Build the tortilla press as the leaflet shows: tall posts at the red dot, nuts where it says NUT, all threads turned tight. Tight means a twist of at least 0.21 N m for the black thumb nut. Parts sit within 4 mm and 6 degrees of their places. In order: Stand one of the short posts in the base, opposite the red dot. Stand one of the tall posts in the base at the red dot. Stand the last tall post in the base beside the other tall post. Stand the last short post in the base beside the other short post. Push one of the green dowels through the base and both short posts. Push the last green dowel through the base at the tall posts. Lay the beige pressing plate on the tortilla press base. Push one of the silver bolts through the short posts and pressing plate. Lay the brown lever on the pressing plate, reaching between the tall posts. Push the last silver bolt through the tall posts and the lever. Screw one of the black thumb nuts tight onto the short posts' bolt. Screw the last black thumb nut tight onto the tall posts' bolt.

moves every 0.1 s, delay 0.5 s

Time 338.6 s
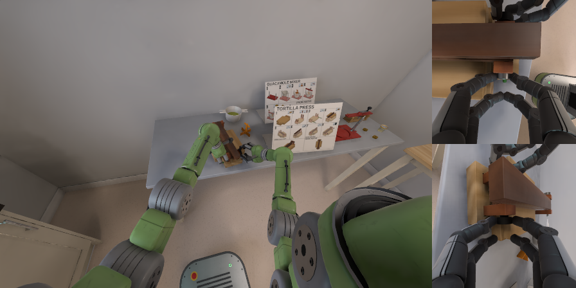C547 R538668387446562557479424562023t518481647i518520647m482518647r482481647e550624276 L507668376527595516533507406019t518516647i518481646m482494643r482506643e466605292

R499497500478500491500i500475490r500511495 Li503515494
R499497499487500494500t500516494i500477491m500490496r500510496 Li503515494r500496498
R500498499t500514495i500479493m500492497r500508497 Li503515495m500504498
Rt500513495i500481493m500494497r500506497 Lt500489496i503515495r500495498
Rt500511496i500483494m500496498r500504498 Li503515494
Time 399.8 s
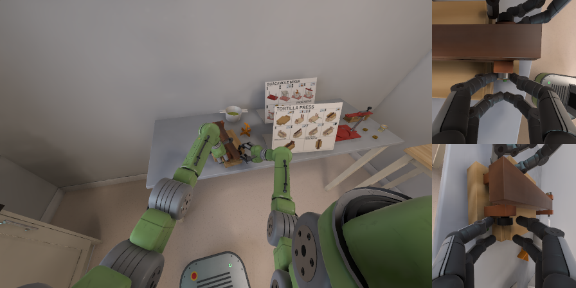C547 R538668387446558561480420557037t518475646i518528646m482523646r482477646e550625276 L507668376527595516534507406019t518516646i518481646m482494643r482506643e466605292

R499498498499500500500 Li504518493m500507497
R499498499495500498500i500494500r500505500 Li504518493
R499497499489500496500t500505500i500495500m500496500r500505500 Li503518493
R498497500479500493500i500499499m500496500 Li503518493
R498497502467500488500t500501500i500498499m500500501r500501500 Li503518493
R498497502461500486500t501514494i500478491m500482493r500519492 Li503518493
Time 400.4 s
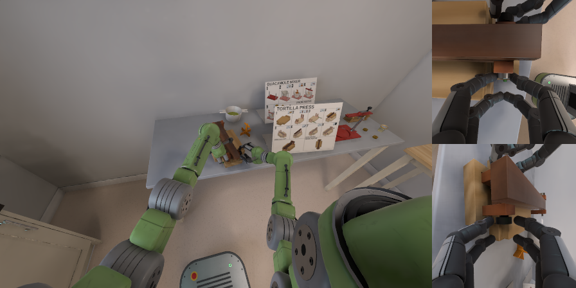C547 R538668387445554564481418553029t518478647i518523647m482523646r482477647e549627273 L507668376527595516533507406018t518516646i518482646m482494643r482506643e466605292

R498497502462500486500t501525487i500461480m500467482r500534481 Li503518493
R499497501466500487500t500527486i500461479m500467481r500533480 Li503518493m500506497
R499497500471500489500t500525488i500465483m500480489r500519489 Li503518493
R500497499478500491500t500523490i500470487m500484493r500515493 Li503518493
R500497498487500495500t500521491i500473489m500487494r500513494 Li503518493m500507497
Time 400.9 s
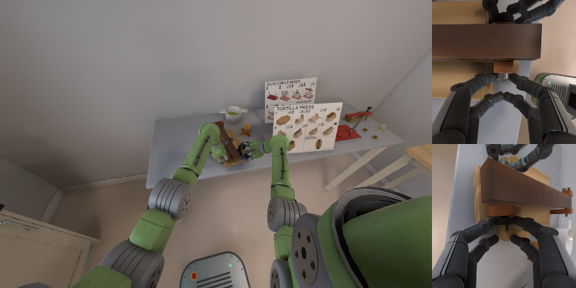C547 R538668387453580539473445579025t518480647i518521647m482519647r482483647e550619284 L507668376527595516534507406019t518516646i518481646m482494643r482506643e466605293

Rt500520492i500475491m500488495r500511495 Li503519493r500493497
Rt501517493i500479493m500492496r500508496 Lt500487495i503519493
Rt501515494i500482495m500495498r500505498 Li503519492
Rt501511496i500487497m500497499r500503499 Li503519492
Rt500504499i500494499m500499500r500501500 Li503518492
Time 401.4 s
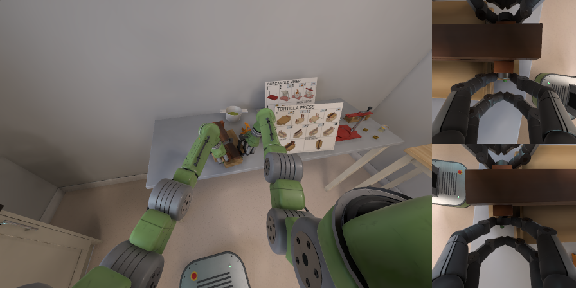C547 R538667387470595493467497594019t518481647i518517645m482506642r482496641e550599313 L508668376527595516533507406018t518516646i518482646m482494643r482506643e466605291

R500500498501500500500t499500500i500499500m500499500r500500499 Li503518493r500494497
R500501497505500502500t499499500i500500499m500500499r500499500 Lt500488495i503518493
R500501497510500504500t500498499i500501499m500501499r500499499 Li503518493
R500501497517500506500i500501500m500502500r500498500 Li503518493
R500501496524500508500t500495500i500504500m500507501r500494501 Li503519493r500493497
R500500495528500510500t500495500i500508501m500512503r500487503 Lt500487495i503519492
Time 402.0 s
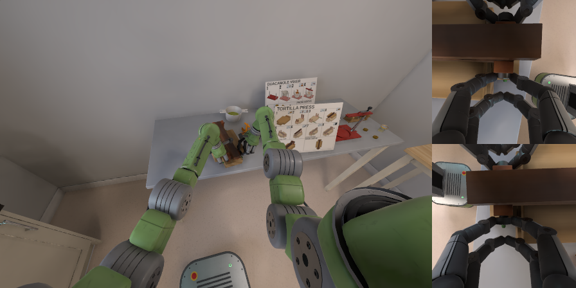C547 R538667387471595491467499595021t518481647i518518646m482507643r482495642e549597315 L508668376527595516533507406018t518516646i518482646m482494643r482506643e466605292

R500499496528500510500t500497500i500509501m500513503r500486504 Li503519492
R500498497524500508500i500505501m500510503r500488503 Li503519493
R500499498517500506500t501500500i500500501m500506502r500492502 Li503519493
R500499499510500503500i500497500m500504501 Lt500488496i503518493m500506497r500494497
Lt500489496i503518493
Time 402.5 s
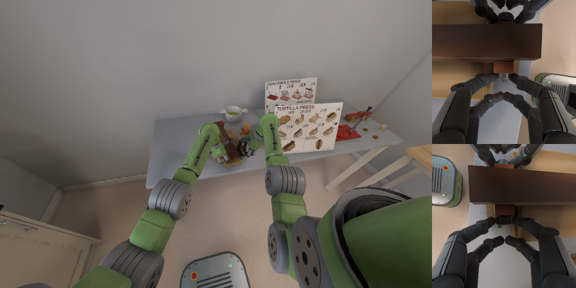C547 R538668387463592512469475592027t518478647i518521646m482510643r482492642e550606302 L507668376527595516533506406018t518516646i518482646m482494643r482506643e466605292

Li503517493r500495498
Lt500490496i503516494m500504498r500496498
Ri500499500 Li503515494
Lt500491497i503515495m500503499r500497499
Li503514495
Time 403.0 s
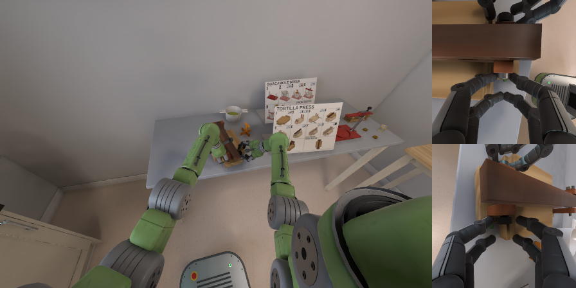C547 R538667387453577543473441577037t518475647i518527647m482523647r482476646e550617284 L507668376527595516533507406018t518516646i518481646m482494643r482506643e466605292

R499500498 Li503514495m500503499r500498499
Li502514495m500502499
Lt500492497i502513495r500499499
Re500524504 Li502512495m500501499
Re500524504 Li502512496r500499500
Li502512496
Li502512496
Rt500506500i500495500m500495500r500505500 Lt500488495i502519492m500508497r500492496
Lt500481491i502528486m500516491r500483491
Ri500495500m500495500r500505500 Lt500480491i502529486m500517491r500483491
Rt500507498i500489497m500490497r500510497 Lt500479491i502530486m500517491r500483491
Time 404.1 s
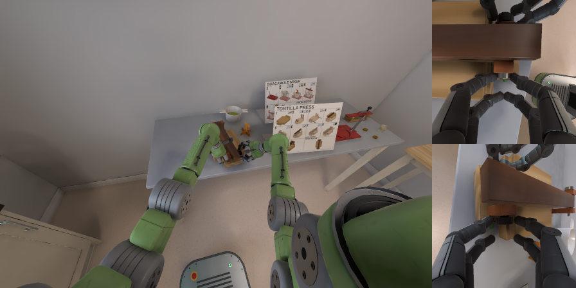C547 R538668387453577543474441576034t519475647i518525647m482525647r482476647e550618284 L507668376527595516533507406019t518516647i518481646m482493643r482507643e466605292

Rt500501499i500497499m500498500r500501500 Li502530486m500518491r500482491
Ri500497499 Li502530486m500517491r500483491
Lt500480491i502529486
Ri500496500 Lt500482492i502528487m500515492r500485492
Ri500495499m500501500 Li502526488m500513493r500487493
R499499499t499500500i500499499m500496500r500504500 Lt500484493i502525489m500512494r500488494
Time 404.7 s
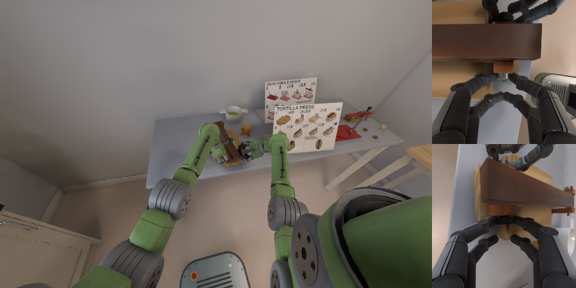C547 R538668387453577543474441576024t519481647i518521647m482517646r482484645e550618284 L507668376527595516533506406018t518515646i518482646m482495642r482505642e466605292

R499499500499500500500t500514495i500478491m500479492r500520492 Li502524490
R499499500497500499500t500530485i500457475m500459475r500541476 Li502524490m500511494r500489494
R499498500493500498500t500541472i500445456m500451456r500549457 Li502524490
R499498500487500496500t500540473i500447458m500461465r500539466 Lt500485494i502524490m500511495
R498499501479500493500t500540474i500448459m500461467r500539467 Li502524490r500489495
R498500502473500491500i500447458 Li502524490
R498501502471500490500t500539474m500461466r500540467 Li502524490
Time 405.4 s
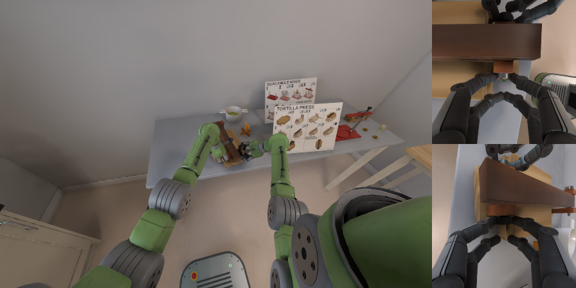C547 R538668387453577543474442577022t518481646i518520646m482508643r482491643e550617284 L507668376527595516533506406018t518515647i518481646m482495643r482505643e466605292

R499501502473500490500i500449461m500460466 Lt500486494i502523490m500510495r500490495
R499502500479500492500t500541472i500450463r500540466 Li502522491
R500502499486500494500i500451465 Lt500487495i502522492m500509496r500491496
R500502498t501541472i500452466r500539466 Li502521492
Li502521492
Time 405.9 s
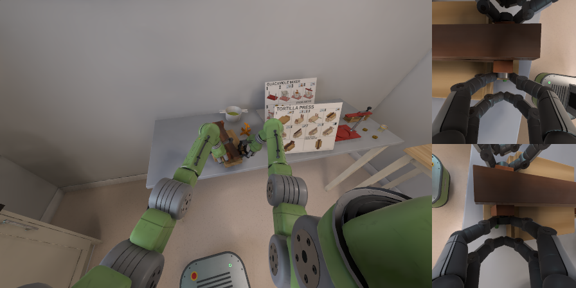C547 R538667388461591515469472591017t518483645i518516644m482504641r482495641e551608299 L507668377527595516533507406018t518515647i518481646m482494643r482506643e466605293

Ri500452467m500461466r500539467 Li502521492m500508496r500492496
Lt500487495i502520492m500507496r500493496
Rt500525488i500470486m500475485r500524485 Lt500488496i502519493m500506497r500494497
Rt500502499i500496499m500497499r500503499 Li502519492
Rt500499500i500500501m500501500r500499500e500508500 Lt500488495i502519492m500507497r500493497
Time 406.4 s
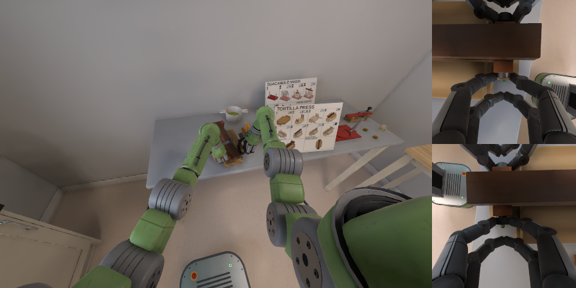C547 R538667387470595491467499594017t518482646i518515643m482504641r482495641e550596317 L508668376527595516533507406018t518515647i518481646m482494643r482506643e467605292

R500503497499500500500t500499500i500501500 Lt500488495i502518492m500506497r500494497
R500502497t500499499m500501499r500499499 Lt500489496i502517494m500505498r500495498
Rt500498499i500500499m500501499r500499499 Li502517494
R499499498502500500500t500494500i500504500m500511502r500489502 Lt500488495i502518493m500506497r500493497
R499499497507500502500t500495501i500507502m500514504r500486504 Li502518493
R500500497513500504500t500498501i500509502m500514504r500486504 Li502518493r500494497
R500500496521500507500i500505502m500510503r500491503 Li502518493
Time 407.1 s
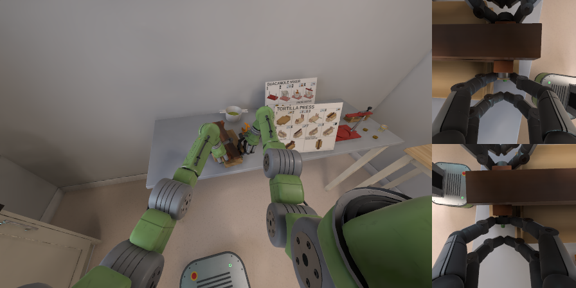C547 R538667387470595490467499594023t518480646i518519644m482507642r482493642e550598316 L508668376527595516533506406018t518516647i518481646m482494643r482506643e466605292

R500500496526500509500i500500501r500495501 Lt500487495i502519493m500507497r500493497
R500500496528500510500r500497501 Li502520492m500508497r500492496
R501499497526500509500m500502500 Li502520492
R500499497520500507500 Li502520492
R500499498513500505500m500501500 Li502519493m500507497r500493497
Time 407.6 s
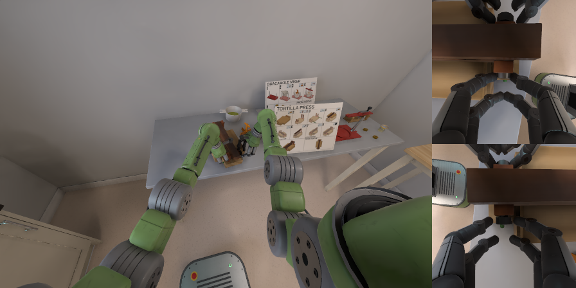C547 R538668387467594499467489594035t518474646i518525646m482519645r482481645e550602310 L508668376527595516533506406018t518516647i518481646m482494643r482506643e466605292

Re500529493 Lt500488495i502518493m500506497r500494497
R499500499 Li502518493
Li502517493m500505497
Li502518493
Li502518493m500506497
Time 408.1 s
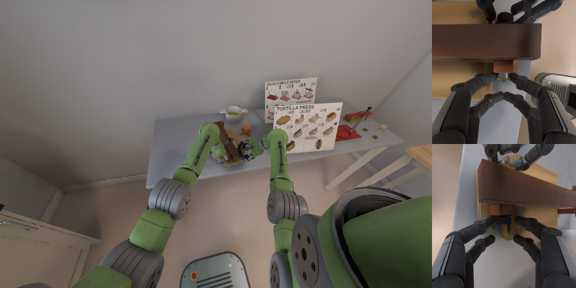C547 R538667387454580538472446579034t518475646i518525647m482525646r482476647e551617287 L507668376527595516533506406018t518516647i518481646m482494643r482506643e466605292

R499500499 Lt500487495i502520492m500508497r500492497
R498501499 Li502521491m500509496r500491496
Li502521491
Li502520492m500508496r500492496
Li502519493m500507497r500493497
Lt500488495i502519493
Rt500505500i500495500m500496500r500505500 Li502518493m500506497r500494497
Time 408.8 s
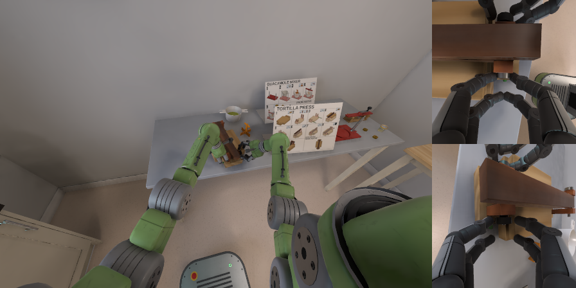C547 R538667387452577542473441576034t518475646i518525647m482525646r482476647e551619285 L507668376527595516533507406018t518516647i518481646m482494643r482506643e466605292

Rt500510500i500490500m500490500r500510500 Li502518493
R500499498499501500500t500504499i500494498m500494498r500507498 Li502518493
Rt500517493i500475489m500474489r500525489 Li502518493
Rt500530483i500456473m500459474r500541473 Li502519493
Rt500540473i500446457m500452461r500547460 Li502519493m500507497r500493497
R500498499498499499500t500538474i500448459m500463470r500537469 Lt500487495i502519493
R500498499494500497500t500540473i500447458m500462469r500538469 Li502519493
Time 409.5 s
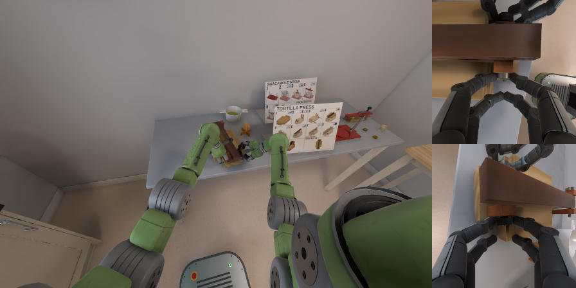C547 R538668387452577542473442577024t518481647i518521647m482520646r482481647e551619285 L507668376527595516533507406018t518516647i518481646m482494643r482506643e466605292

R499498499487500495500t500539474 Li502519493
R499498500479500492500i500447459 Li502519493
R499498501474500491500 Lt500488495i502519493
R499498501471500490500 Li502518493m500506497r500494497
R499498500474500490500t501540473i500448462r500538468 Li502518493
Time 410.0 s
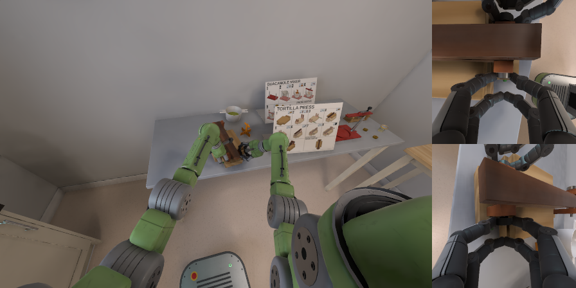C547 R538668387453578540473444578019t518483645i518518645m482505640r482496640e551618286 L508668376527595516533507406018t518516647i518481646m482494643r482506643e466605292

R500498499480500492500 Li502518493
R500498498487500495500t501542472i500450464 Li502519492r500493497
R500498498493500497500 Lt500486495i502520492m500508496r500492496
Li502520492
Lt500486494i502520492r500491496
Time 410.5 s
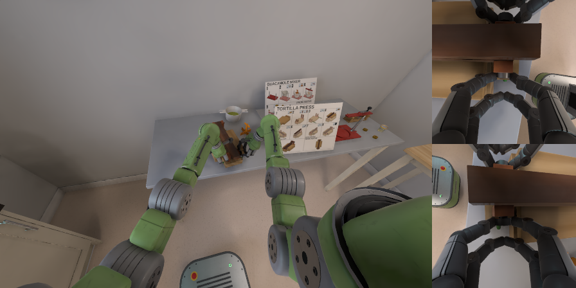C547 R538668387465593505468483593019t517482646i518517643m482505640r482496640e550606304 L508668376527595516533507406018t518516647i518481646m482494643r482506643e466605292

Li502520492r500492496
Rt501526487i500468485m500476485r500524485 Lt500487495i502519493m500507497
Rt500503499i500496499m500497499r500503499e500504502 Li502520493
R501499497500499500500t500499500i500500501m500501500r500499500 Lt500486495i502520492m500508496
Rt500499500i500501501 Li502520491
Rt500499499m500501499r500499499 Lt500487495i502520492
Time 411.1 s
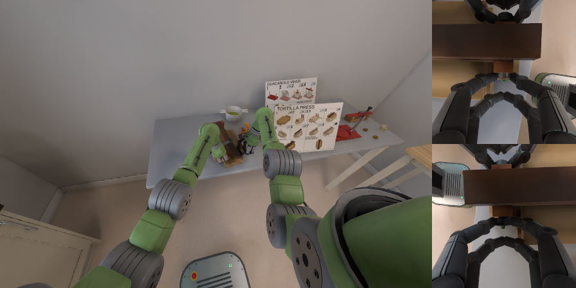C547 R538668387471595491468499595019t517481646i518517643m482505640r482496640e549597316 L508668376527595516533506406018t518516647i518482646m482494643r482506643e466605291

Rt500498500i500500499m500501500r500499500 Lt500488495i502519492m500507497r500493497
R499501498502500501500t500495499i500504500m500510502r500490502 Li502518493m500505497r500494497
R499501498506500502500t501497500i500507501m500513504r500487504 Lt500489496i502517494m500505498r500495498
R499500497513500504500t501498500i500508502m500514504r500486504 Li502517494
R500499497521500507500m500510504r500490504 Lt500488495i502518493r500494497
R500500496527500510500i500500501r500494502 Li502518493
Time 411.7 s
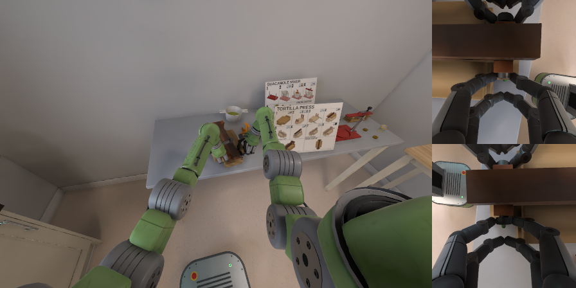C547 R538667387471595491467499594025t517479647i518520645m482507641r482493641e549598316 L508668376527595516533507406018t518516647i518481646m482494643r482506643e467605292

R500500496528500511500i500497500m500503501r500496501 Li503517493
R500499496526500509500i500497500 Li503518493
R500499497520500507500m500501500 Li503519493m500507497
R500499499513500504500 Lt500487495i502520492m500508497r500493497
R499499500 Li503520492
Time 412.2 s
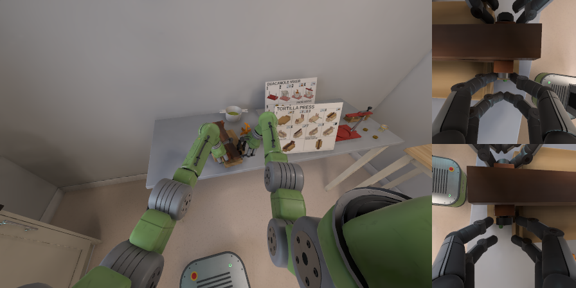C547 R538668387465593507468481593037t518475646i518528646m482521645r482479645e550605305 L507668376527595516533506406018t518516647i518481646m482494643r482506643e466605292

R499500499 Li503520492
Li503519493m500507497
Lt500488495i503518493m500506497r500494497
Rt500505500i500496500m500495500r500504500 Lt500489496i503517494m500505498
R499498499t500510500i500490500m500490500r500510500 Li503517494r500495498
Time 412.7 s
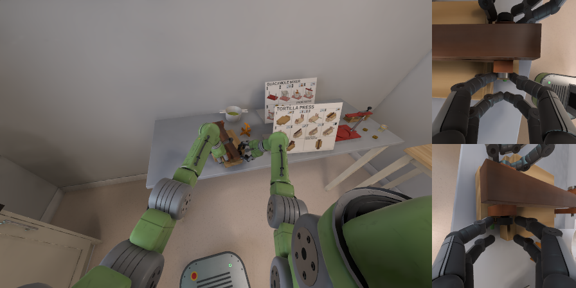C547 R538668387453578542473442577034t518475646i518526646m482524646r482475646e550618285 L507668376527595516533507406018t518515647i518481646m482494643r482506643e466605292

R499498499499501500500t500505499i500495499m500496499r500505499 Li503517494
Rt500515494i500477491m500477491r500523491 Li503517494
R499499499500500500500t500529484i500458475m500461475r500540475 Lt500490496i503516494m500504498r500495498
Rt500539473i500447458m500451460r500548460 Li503516494r500496498
R500498499498500499500t500538474i500448459m500463468r500537469 Li503515494m500503498
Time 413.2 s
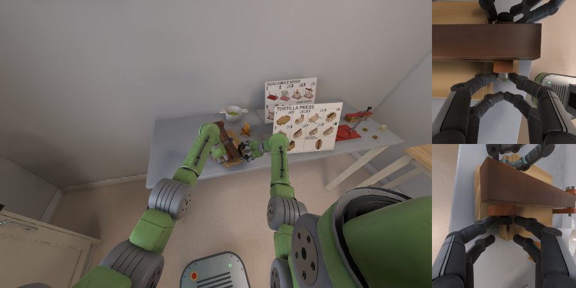C547 R538668387453577542473442577030t518478646i518524646m482523646r482477646e550619285 L507668376527595516533507406019t518516647i518481646m482494643r482506643e466605292

R500497499494500498500t500539474i500447458m500462469r500538469 Li503516494m500504498
R499497500488500496500t500538475r500537470 Lt500489496i503517494r500495498
R499497501480500493500 Lt500488495i503518493m500506497r500494497
R499497501474500491500 Li503519493
R499497501472500491500i500449461r500538469 Li503518493
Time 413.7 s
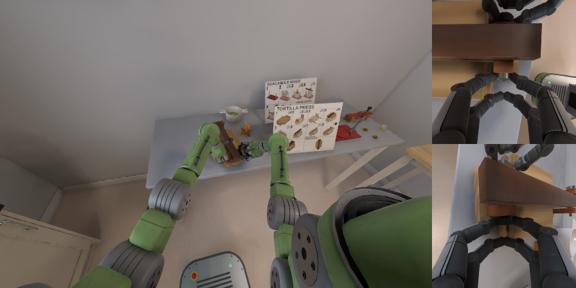C547 R538668387453578542474443577019t518484644i518519645m482504640r482495639e550618285 L507668376527595516533507406019t518516647i518481646m482494643r482506643e466605292

R500497500474500491500t501541472i500451464 Li503519492m500507497r500493497
R500497498480500493500t501542472i500453468 Lt500487495i503520492m500508497r500492497
R501497497487500495500i500454470 Lt500485494i503520492m500509496r500491496
R501497497493500497500 Li503521491m500510495r500490495
Li503520492m500509495r500491495
